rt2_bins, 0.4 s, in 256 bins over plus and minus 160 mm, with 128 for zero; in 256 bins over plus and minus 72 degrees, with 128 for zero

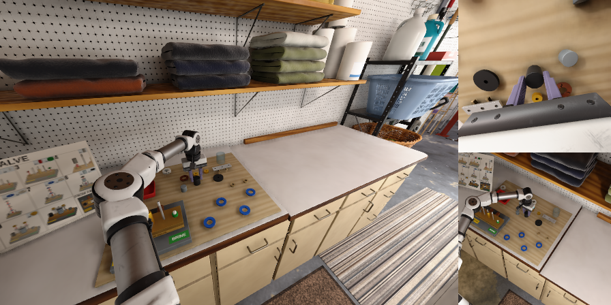R 873 -116 49, 0 0 -100, -1 100 0, 35. Base. Camera 253 -35 557, 79 -33 -51, -39 -92 0

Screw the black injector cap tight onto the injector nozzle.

0 109 156 166 128 128 159 207 128 128 128
